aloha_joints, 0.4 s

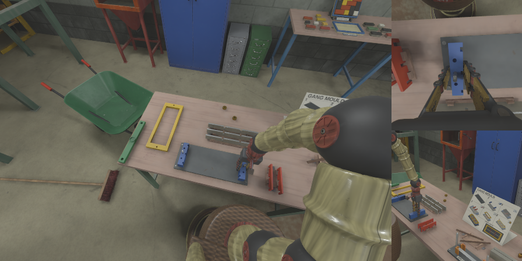R joints -7 0 41 119 0 21 3, 390 47 42, -1 0 -100, -7 100 0, 34. Torso joints 255. Base. Camera 41 213 872, 51 16 -85, 30 -95 0
[-0.126, -0.006, 0.715, 2.070, 0.008, 0.366, 0.050, 0.26, 0.255, 0.000, 0.000, 0.000]

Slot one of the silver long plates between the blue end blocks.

[-0.126, -0.016, 0.711, 2.077, 0.006, 0.371, 0.053, 0.33, 0.255, 0.000, 0.000, 0.000]
